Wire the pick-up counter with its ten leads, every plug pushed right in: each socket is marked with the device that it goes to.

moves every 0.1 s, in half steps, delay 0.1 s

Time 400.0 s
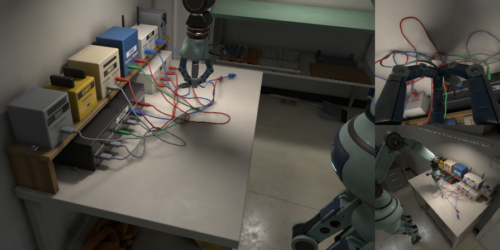C533 R507602474500600500409500458000t500493632i509503633m496503633e569486446

B500506500
B500504500
hold
hold
B500501500
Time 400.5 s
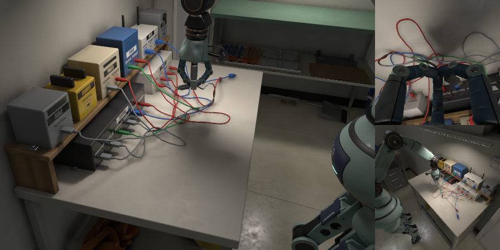C533 R507602472500600500409500458000t500493632i509503633m496503633e569486444

B500503500
B500504500
B500506500
B500507500
B500508500
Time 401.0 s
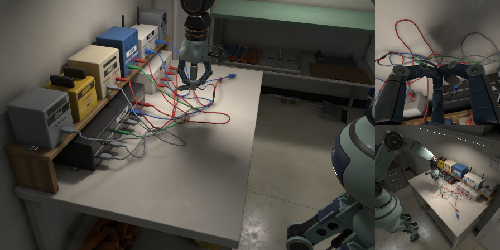C533 R506602470500600500409500458000t500493632i509503633m496503633e568486442

B500509500
B500509500
B500510500
B500510500
B501510500
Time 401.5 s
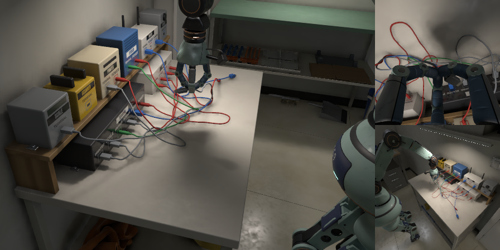C533 R505602465500600500409500458000t500493632i509503633m496503633e567486436

B501510500
B500509500
B499509500
B500508500
B500506500
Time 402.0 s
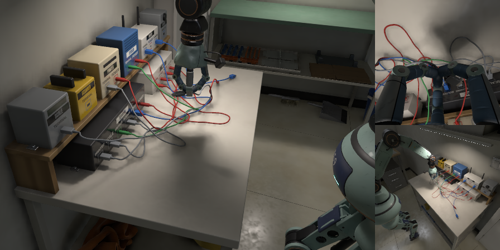C533 R504602460500600500409500458000t500493632i509503633m496503633e565486432

B500505500
B500504500
hold
hold
B500501500
